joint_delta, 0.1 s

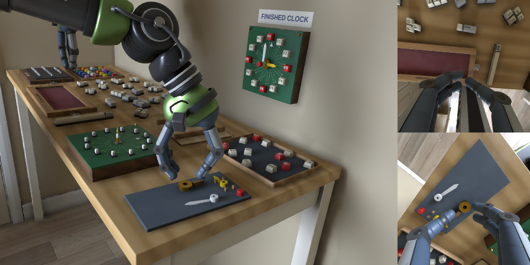R joints 0 9 65 -27 -41 -137, 563 -252 865, 0 0 -100, -89 46 0, 31, tips 0 -24 146, 12 23 147, -12 24 147. L joints 21 -13 106 40 -96 87, 378 261 962, 0 0 -100, 26 -97 0, 3, tips 0 11 145, 12 -10 147, -12 -10 147. Torso joints 838. Base. Camera 395 -709 1129, 35 86 -37, 93 -35 6

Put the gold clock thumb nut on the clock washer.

R502509464489524520501t500500500i500499499m500500500 L500500500500500500501t500500500i500500500m500500500 B500500500
